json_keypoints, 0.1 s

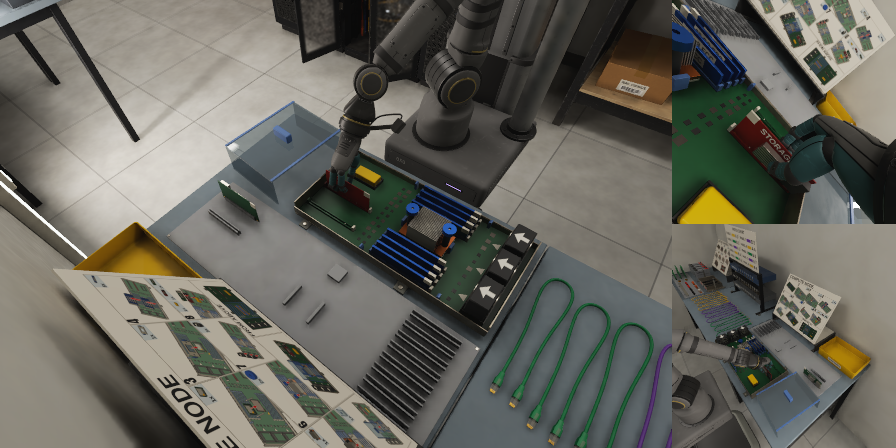R 397 -51 50, -1 -1 -100, 100 4 -1, 11, tips 14 28 104, 19 51 105, 4 51 105. Base. Camera 822 309 684, -42 -40 -81, -63 77 -5
{"arm": {"points": [397.9, -50.0, 169.6, 381.9, -51.4, 49.7, 412.6, -50.1, 49.5], "thumb": [13.7, 28.0, 104.2], "index": [18.7, 51.5, 104.9], "middle": [4.4, 51.2, 104.6]}, "base": [0.0, 0.0, 0.000]}

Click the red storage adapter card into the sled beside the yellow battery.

{"arm": {"points": [397.6, -49.9, 169.2, 377.2, -51.5, 49.3, 416.9, -49.9, 49.1], "thumb": [13.7, 22.8, 104.7], "index": [18.3, 56.3, 105.3], "middle": [4.4, 55.3, 105.2]}, "base": [0.1, -0.3, -0.001]}
